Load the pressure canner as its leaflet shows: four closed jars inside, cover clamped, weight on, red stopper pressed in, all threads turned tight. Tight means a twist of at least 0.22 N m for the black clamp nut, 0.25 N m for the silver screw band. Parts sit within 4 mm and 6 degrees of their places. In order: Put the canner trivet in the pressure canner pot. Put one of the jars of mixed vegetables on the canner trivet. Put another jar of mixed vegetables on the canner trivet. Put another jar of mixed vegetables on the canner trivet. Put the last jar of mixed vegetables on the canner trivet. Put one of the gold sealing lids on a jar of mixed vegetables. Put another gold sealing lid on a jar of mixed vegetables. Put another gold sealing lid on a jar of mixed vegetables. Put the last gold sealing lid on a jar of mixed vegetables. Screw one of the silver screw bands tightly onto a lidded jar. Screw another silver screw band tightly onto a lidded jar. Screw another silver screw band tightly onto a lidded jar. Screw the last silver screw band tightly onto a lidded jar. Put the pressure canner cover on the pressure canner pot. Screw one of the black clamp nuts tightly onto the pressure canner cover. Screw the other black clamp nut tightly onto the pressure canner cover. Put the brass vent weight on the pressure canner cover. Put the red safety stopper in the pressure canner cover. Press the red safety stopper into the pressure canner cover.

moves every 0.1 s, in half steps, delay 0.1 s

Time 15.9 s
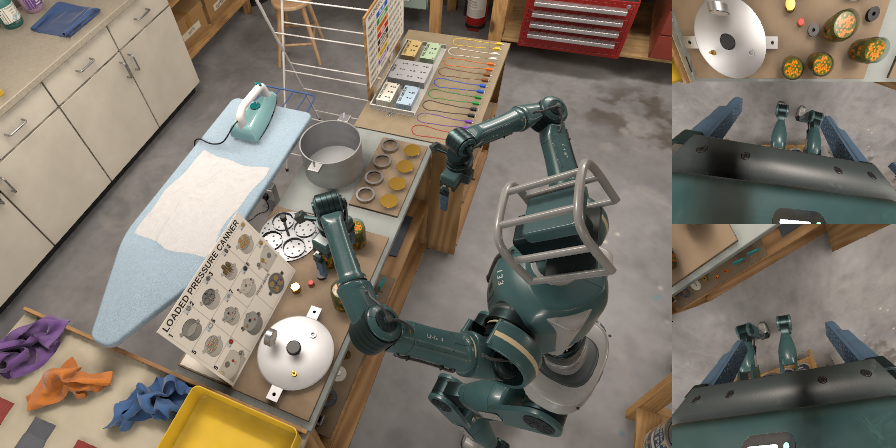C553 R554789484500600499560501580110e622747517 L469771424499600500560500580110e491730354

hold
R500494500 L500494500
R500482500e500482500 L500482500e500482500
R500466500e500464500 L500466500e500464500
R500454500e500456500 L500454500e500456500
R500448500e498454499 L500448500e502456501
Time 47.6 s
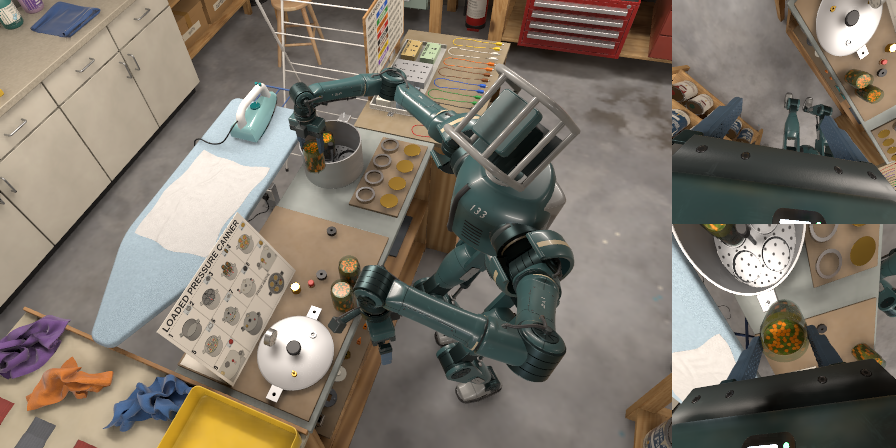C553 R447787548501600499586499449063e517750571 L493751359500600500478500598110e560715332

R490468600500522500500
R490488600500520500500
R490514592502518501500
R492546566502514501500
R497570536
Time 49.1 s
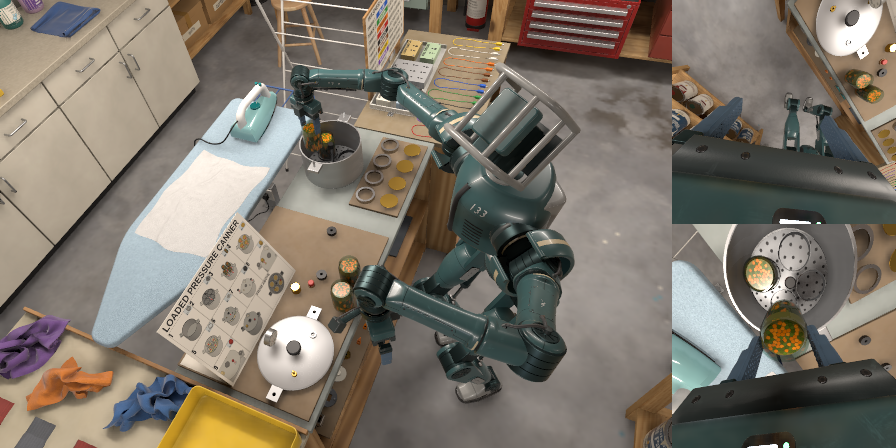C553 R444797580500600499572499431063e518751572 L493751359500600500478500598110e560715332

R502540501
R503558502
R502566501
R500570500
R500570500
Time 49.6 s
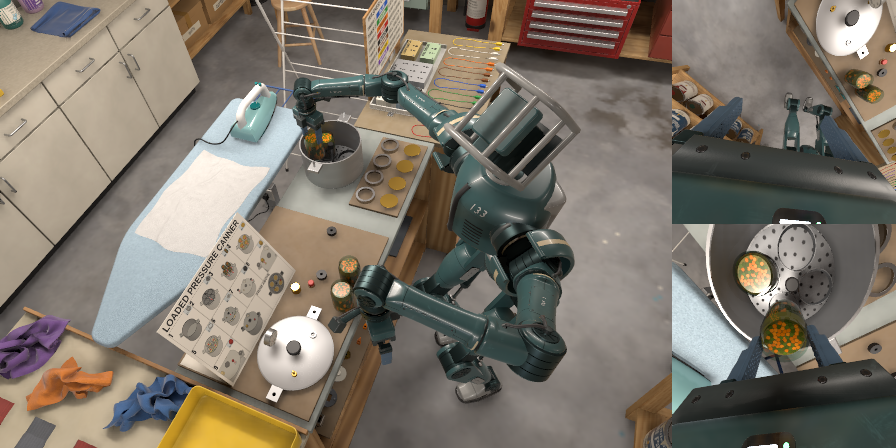C553 R444811580500600499572499431063e519754573 L493751359500600500478500598110e560715332

R500568500
R503562499
R503546499
R500530500
R500516500
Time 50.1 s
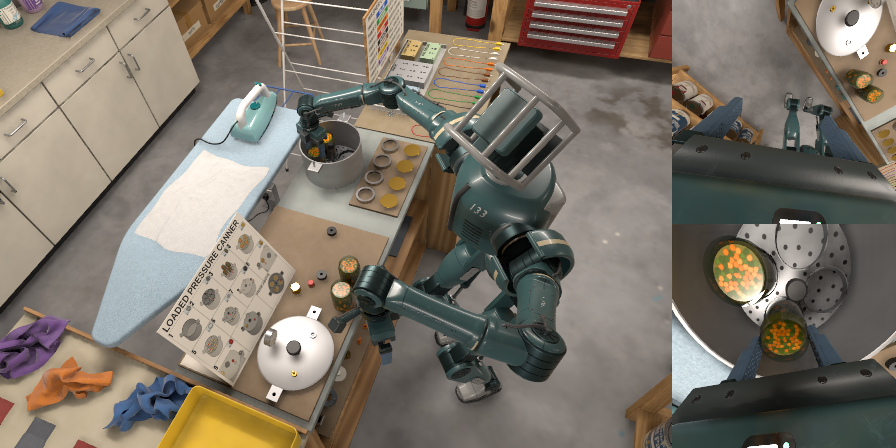C553 R444828580500600499572499431063e518759572 L493751359500600500478500598110e560715332

R500508500500500500514
hold
hold
hold
hold
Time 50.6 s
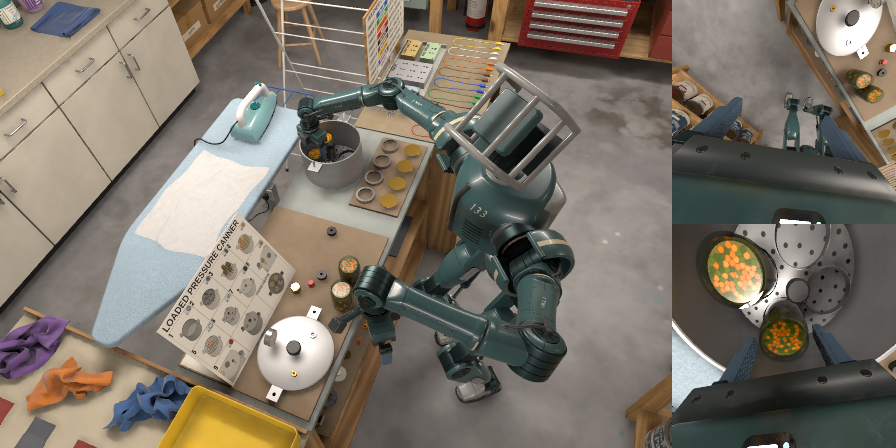C553 R444829580500600499572500431077e517760571 L493751359500600500478500598110e560715332

hold
R501474498
R501446494500500500508
R505424477
R509418456
R515436431e517478511 Le500500500
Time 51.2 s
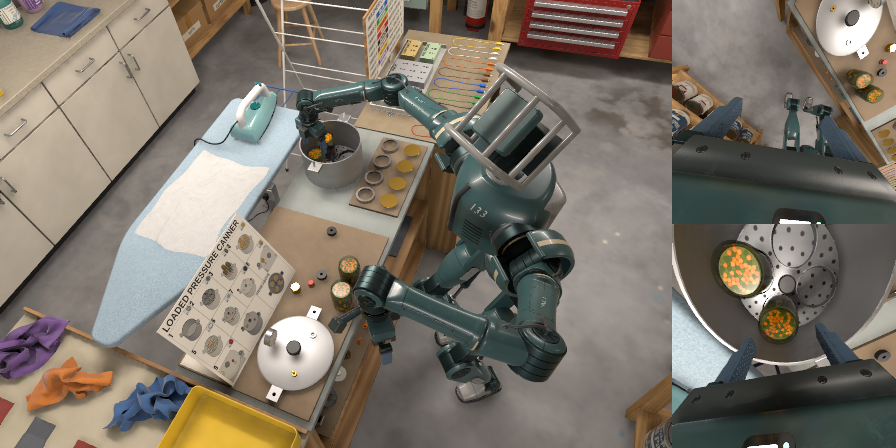C553 R445817576500600499572500431085e519757573 L493751359500600500478500598110e560715332

R520460411
R523482399
R523494394
R522500393
R522500393
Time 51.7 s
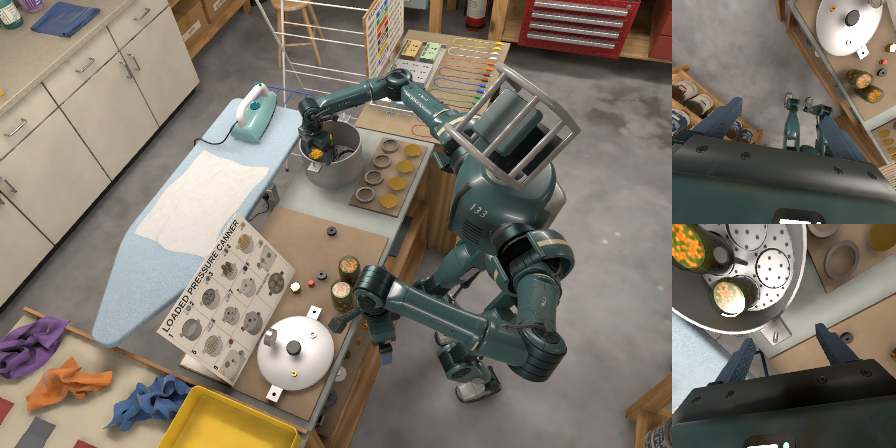C553 R450809551500600500572500431085e522754575 L493751359500600500478500598110e560715332

R523500394
R522498396
R522498393e468494480 Le500500500
R523500394
R522498396
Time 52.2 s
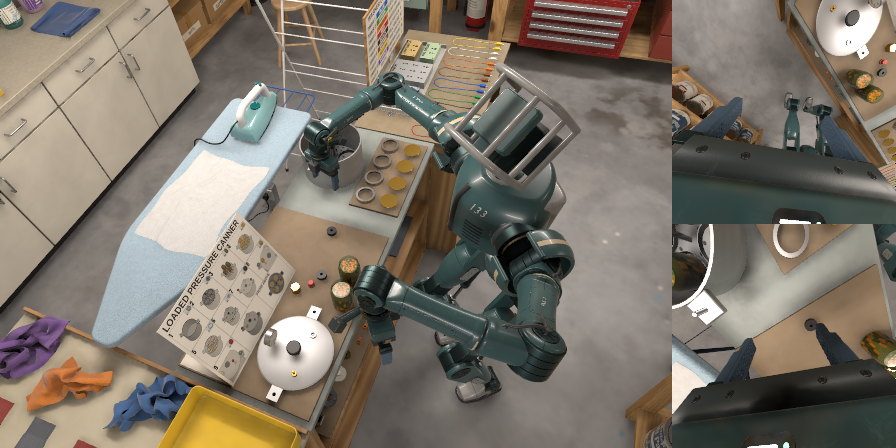C553 R457808522500600500572500431085e516754571 L493751359500600500478500598110e560715332

R522500396
R521498395
R522498396499500502500
R523498394e448496447
R522500396e448496437
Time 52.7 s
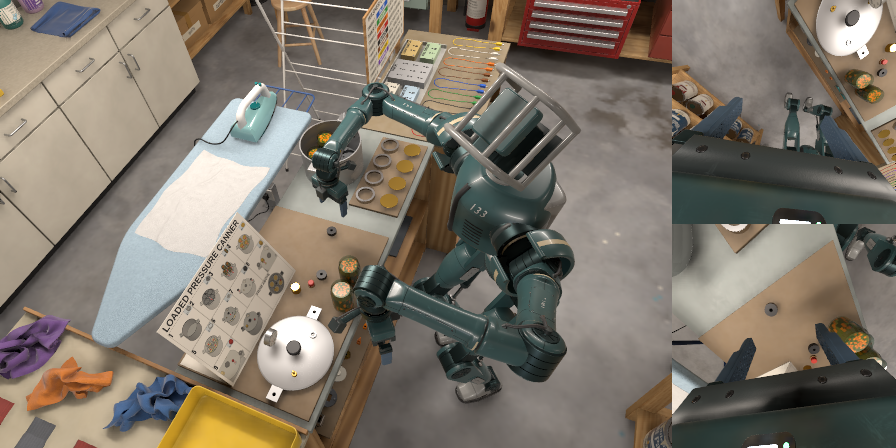C553 R463808493500600500572500431085e503754560 L493751359500600500478500598110e560715332

R521498395e449498431
R523498394e452498425
R523500394e455498420
R520508399e461502422
R516532418
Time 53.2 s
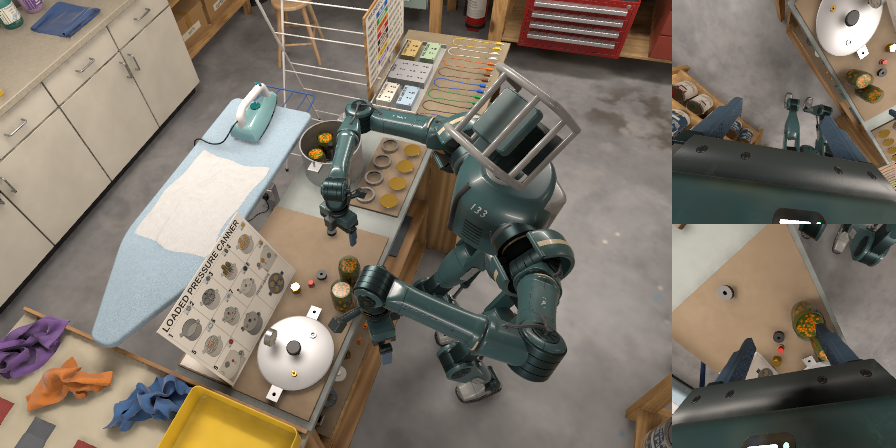C553 R469808467500600500572500431085e490753540 L493751359500600500478500598110e560715332

R513556442
R506556471
R503542492
R501522498
hold
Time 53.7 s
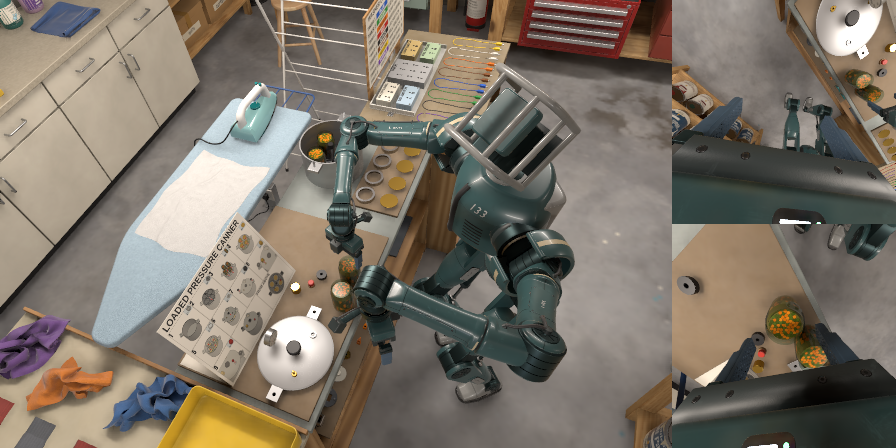C553 R472820454500600500572500431085e485759528 L493751359500600500478500598110e560715332

R500500500
hold
hold
R501520498
R502542497
R501548498
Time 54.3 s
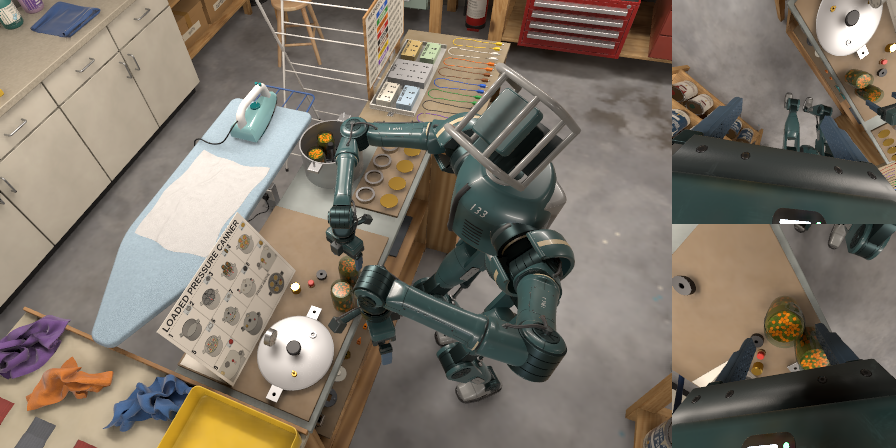C553 R472823454500600500572500431085e485760528 L493751359500600500478500598110e560715332

R500538500
R500520500
R500506500
hold
R500500500498500499470
hold
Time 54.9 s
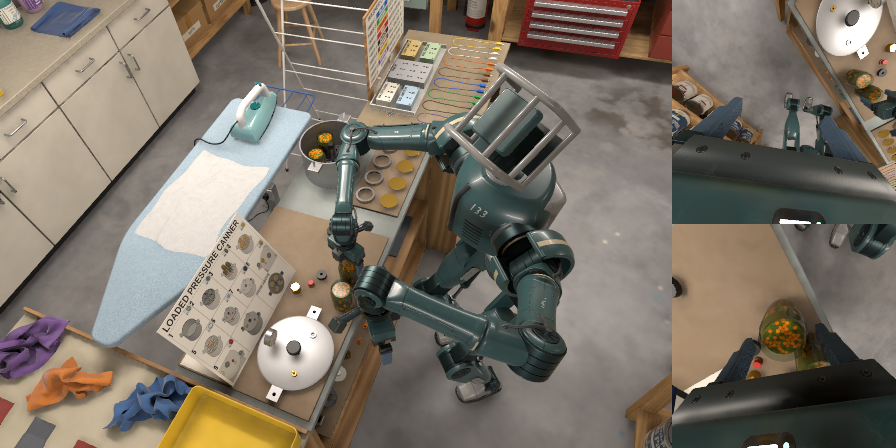C553 R472830453500600500572500431085e486764527 L493751359500600500478500598110e560715332

hold
hold
hold
hold
hold
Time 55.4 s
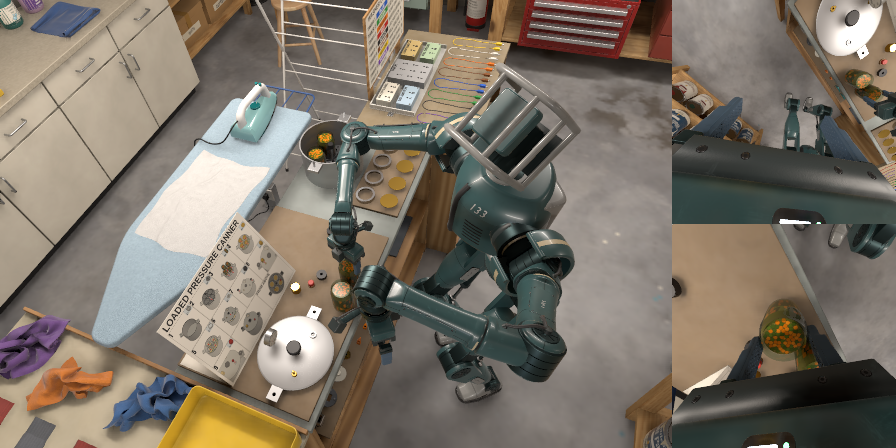C553 R472830453500600499572499431063e486764528 L493751359500600500478500598110e560715332

hold
R502476501
R502450508
R498438537501502503500
R501440567500504500500
R500452587500504500500
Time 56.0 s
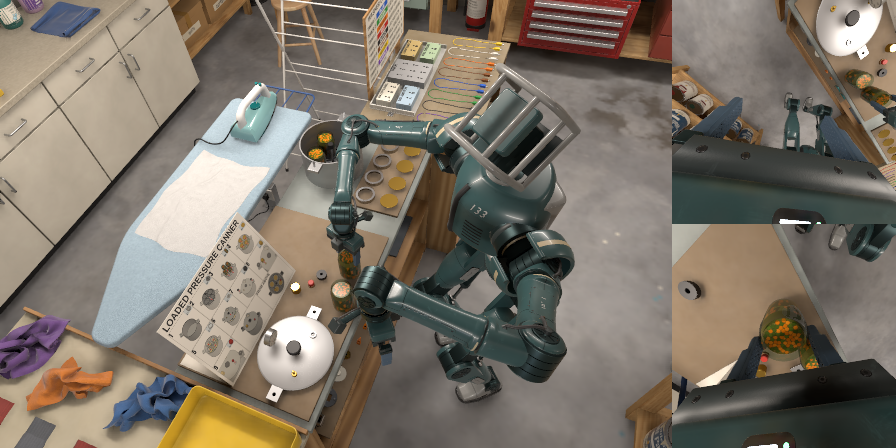C553 R472820459500600500572500430063e487760531 L493751359500600500478500598110e560715332

R502464598
R501470600500504500500e549478585
R501470600
R501472600
R503472601501504498500
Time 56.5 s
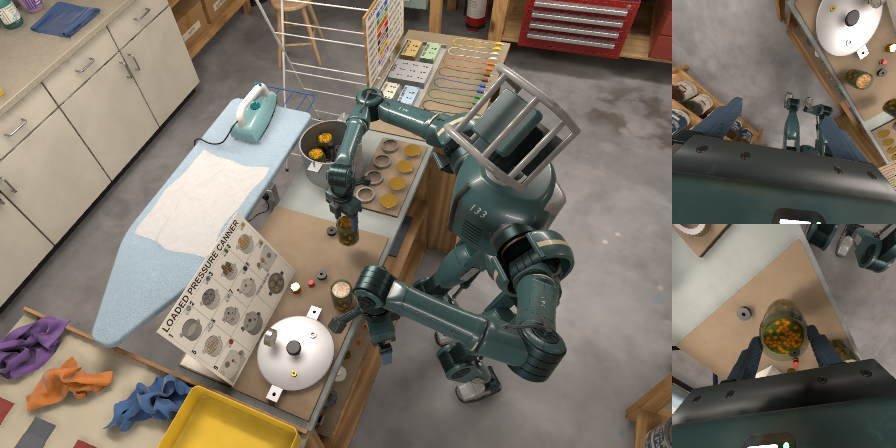C553 R472811486500600499570499428063e499755554 L493751359500600500478500598110e560715332

R501472600
R501472600502504501500
R501470600
R501470600500502500500
R501472600501504498500
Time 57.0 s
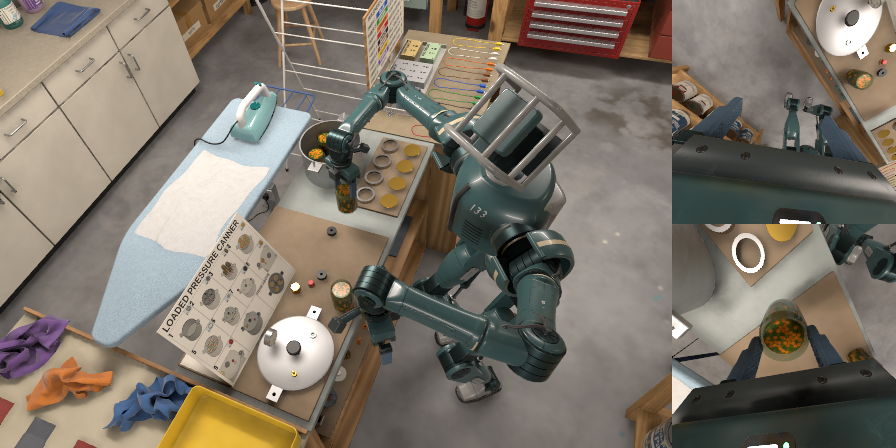C553 R473804513500600499568500426063e518753572 L493751359500600500478500598110e560715332

R501472600
R500470599500502500500
R500470602500504500500
R501472600
R501472600500504500500
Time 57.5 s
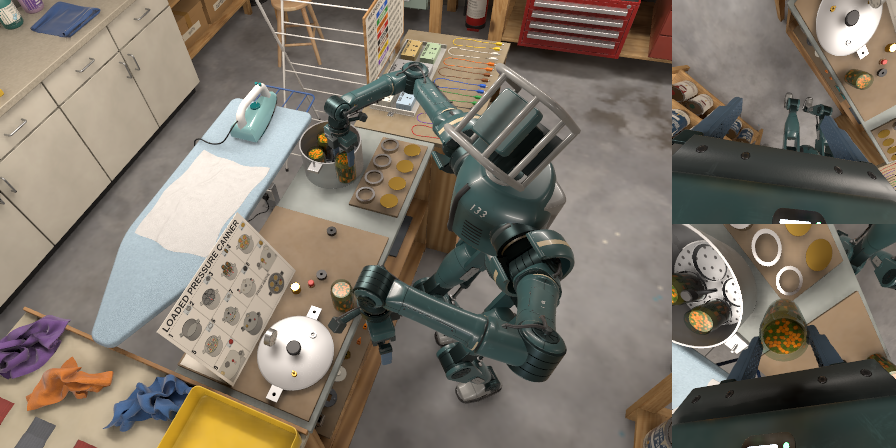C553 R473796541500600499565499424063e535753580 L493751359500600500478500598110e560715332

R501470600
R501470600502504501500
R500472599
R499472600500502500500
R500474602500504500500
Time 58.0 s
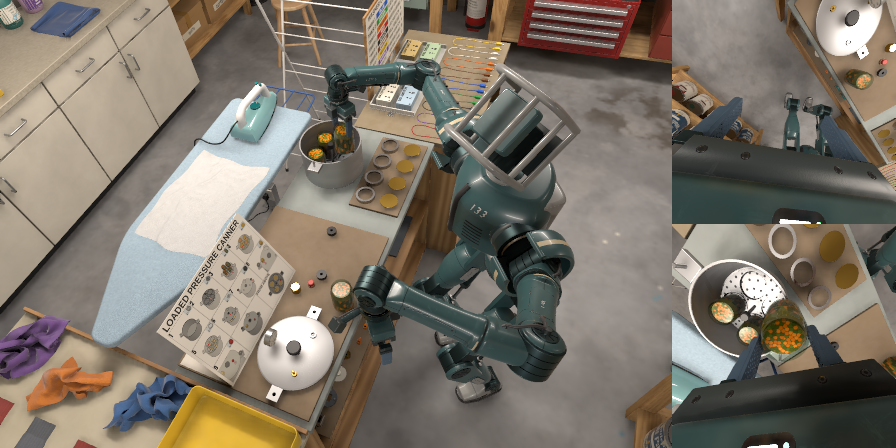C553 R473789569500600499563499423063e544753583 L493751359500600500478500598110e560715332

R502484598
R501514581503502499500
R501544559
R500550533
R500538512500502500500e506508501 Le500498500
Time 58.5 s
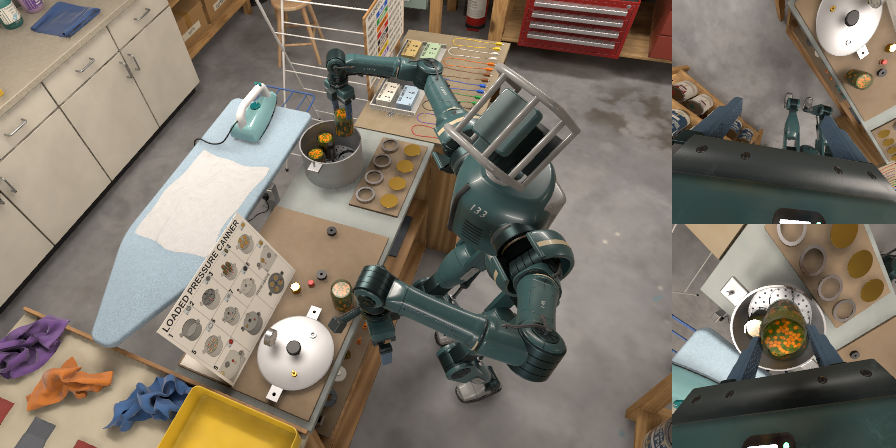C553 R473793591500600499562499421063e546753583 L493751359500600500478500598110e560715332

R500518500
hold
hold
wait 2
R498516499
R497538501
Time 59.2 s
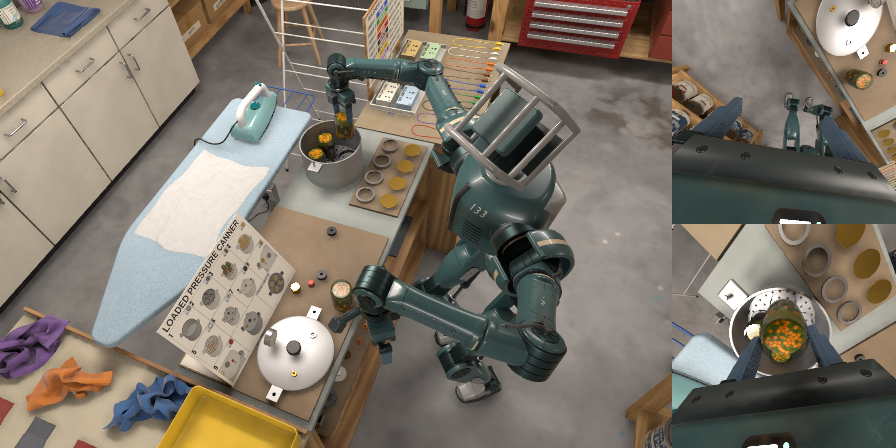C553 R473797591500600499561499421063e547754583 L493751359500600500478500598110e560715332

R499558502
R500566500
R503570499
R503570499500498500500
R501566498
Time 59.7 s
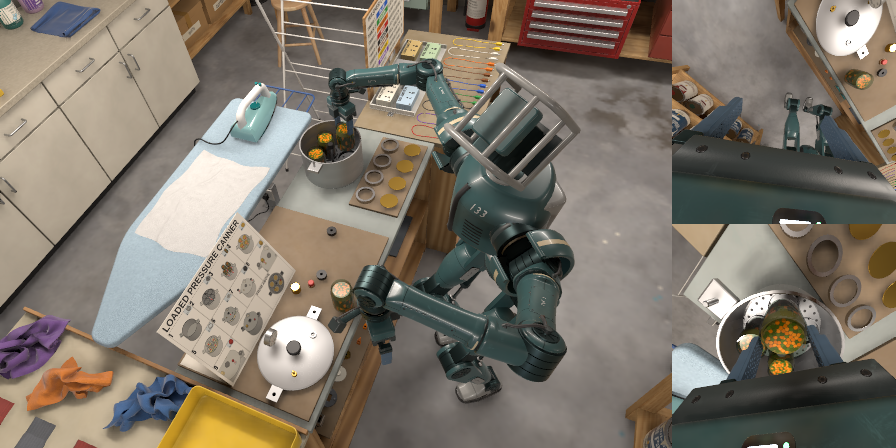C553 R473813591500600499561499421063e548754583 L493751359500600500478500598110e560715332

R500560500
R500546500
R502530501
R501516498
R501508498500500500513
